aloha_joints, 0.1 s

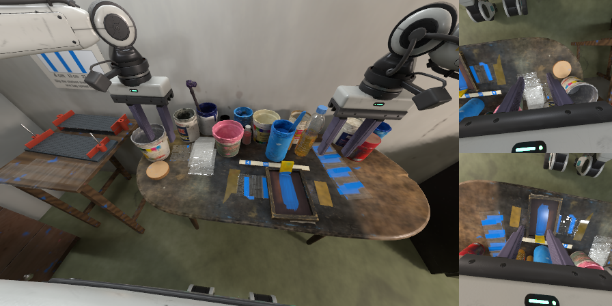R joints 104 49 -90 98 -80 99 -130, 467 -249 288, 0 0 -100, 0 100 0, 54. L joints 118 46 -110 96 109 -89 47, 476 245 287, 0 0 -100, 0 100 0, 54. Torso joints 341. Base. Head 6 47. Camera 149 8 589, 68 7 -73, 10 -100 0
[2.057, 0.801, -1.919, 1.679, 1.899, -1.547, 0.817, 0.42, 1.810, 0.861, -1.572, 1.719, -1.389, 1.723, -2.273, 0.42, 0.341, 0.000, 0.000, 0.000, 0.098, 0.822]

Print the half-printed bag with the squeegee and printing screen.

[2.049, 0.792, -1.916, 1.680, 1.908, -1.540, 0.853, 0.42, 1.805, 0.858, -1.574, 1.714, -1.394, 1.717, -2.275, 0.42, 0.341, 0.000, 0.000, -0.001, 0.101, 0.820]
